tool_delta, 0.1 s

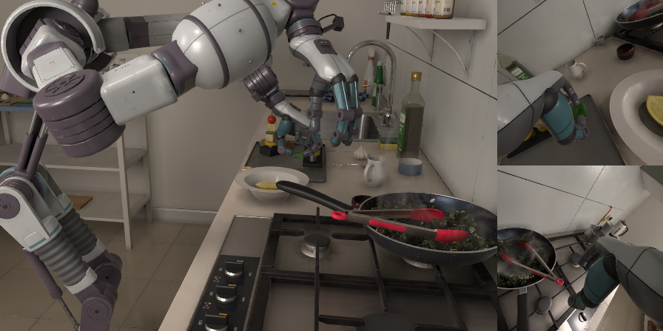R 148 212 845, -3 100 -2, 39 -1 -92, 76, tips 21 10 153, 30 106 155, 5 106 155. L 150 419 1337, 2 100 -8, -99 3 16, 14, tips 24 -34 133, 26 -80 135, 9 -56 79. Base. Camera 480, 0 32 95, 100 0 0

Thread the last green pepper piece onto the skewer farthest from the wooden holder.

R500500499500500500501t500500500i500501500m500499500 L471488455499500503486t500497498i501505498m500500500 B500500500
